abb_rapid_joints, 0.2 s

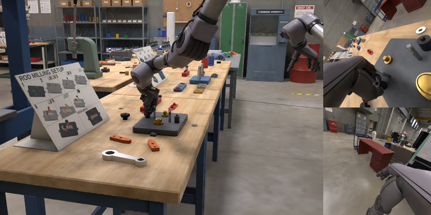R joints -6 2 123 141 96 -95, 419 -300 241, 34 -7 -94, -2 -100 7, 96, tips 15 -12 123, 26 105 124, 5 106 125, -16 106 122, -40 102 103. L joints 17 19 58 52 -46 -77, 537 395 53, 22 17 -96, -71 71 -3, 14, tips 14 -31 124, 22 -62 125, 5 -59 126, -12 -43 56, -28 -40 51. Torso joints 737. Base. Camera -838 726 440, 93 -27 -25, -28 -96 0
T_ROB_R: MoveAbsJ [-5.8,2.0,123.2,140.6,96.3,-94.6], vmax, fine, tool0;
T_ROB_R: g_MoveTo 96.0;
T_ROB_R: Set_thumb [15.1,-12.1,123.1];
T_ROB_R: Set_index [25.9,105.5,124.4];
T_ROB_R: Set_middle [5.0,106.4,125.3];
T_ROB_R: Set_ring [-16.1,106.3,121.7];
T_ROB_R: Set_little [-39.7,102.1,103.2];
T_ROB_L: MoveAbsJ [16.5,18.8,58.1,51.6,-45.5,-77.2], vmax, fine, tool0;
T_ROB_L: g_MoveTo 14.5;
T_ROB_L: Set_thumb [14.3,-31.0,124.1];
T_ROB_L: Set_index [21.8,-61.8,125.2];
T_ROB_L: Set_middle [5.0,-59.0,125.6];
T_ROB_L: Set_ring [-11.8,-42.6,55.6];
T_ROB_L: Set_little [-27.7,-39.9,50.9];
Set_torso [736.7];
Set_base [0.0,0.0,0.0];

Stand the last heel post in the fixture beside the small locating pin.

T_ROB_R: Set_thumb [15.0,-12.0,123.1];
T_ROB_R: Set_index [25.9,105.4,124.4];
T_ROB_R: Set_middle [5.0,106.3,125.3];
T_ROB_R: Set_ring [-16.1,106.2,121.8];
T_ROB_R: Set_little [-39.7,102.0,103.2];
T_ROB_L: MoveAbsJ [16.5,18.8,58.1,51.6,-45.5,-77.3], vmax, fine, tool0;
T_ROB_L: g_MoveTo 17.6;
T_ROB_L: Set_thumb [14.5,-29.0,123.8];
T_ROB_L: Set_index [21.9,-63.8,125.3];
T_ROB_L: Set_middle [5.0,-61.1,125.9];
T_ROB_L: Set_ring [-11.6,-42.7,55.6];
T_ROB_L: Set_little [-27.5,-40.0,50.9];
Set_base [0.2,0.0,0.0];
